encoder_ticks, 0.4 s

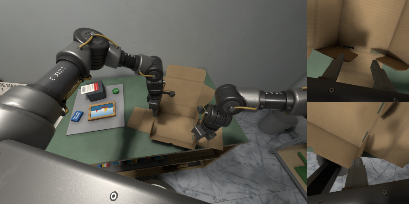R joints 83 22 -107 113 -70 -13 139, 421 -131 908, 0 7 -100, 65 -76 -5, 0. L joints 89 13 -117 85 -59 5 74, 529 109 903, -4 -7 -100, -100 0 4, 57. Torso joints 825. Base. Head 15 52. Camera 118 19 1514, 60 16 -79, 26 -97 0
2997,2295,826,3337,1251,1899,3634,0,3066,2192,713,3021,1374,2106,2888,57,825,0,0,2048,2219,2639

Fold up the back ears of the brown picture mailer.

2988,2285,829,3217,1272,1934,3529,0,3053,2184,705,2987,1378,2127,2868,58,824,0,0,2048,2219,2639
